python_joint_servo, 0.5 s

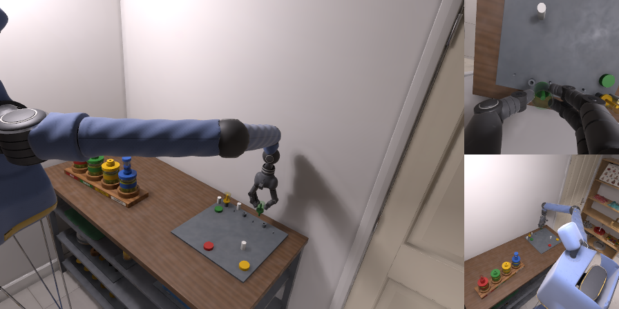R joints 100 61 -120 70 -72 12 10, 789 -724 137, 0 2 -100, 1 100 2, 26, tips 0 -25 176, 15 23 178, -15 23 178. Torso joints 801. Base. Camera -346 -1066 951, 82 38 -44, 46 -88 10
arm.servo_j([1.749, 1.060, -2.090, 1.218, -1.251, 0.216, 0.181])
arm.gripper.move(0.026)
arm.move_thumb(0.000, -0.025, 0.176)
arm.move_index(0.015, 0.023, 0.178)
arm.move_middle(-0.015, 0.023, 0.178)
torso.move(0.801)
base.move(0.000, 0.000, 0.000)

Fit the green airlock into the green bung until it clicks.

arm.servo_j([1.810, 1.068, -2.052, 1.504, -1.304, 0.150, 0.442])
arm.gripper.move(0.011)
arm.move_thumb(0.000, 0.004, 0.163)
arm.move_index(0.015, -0.001, 0.169)
arm.move_middle(-0.015, 0.001, 0.169)
torso.move(0.799)
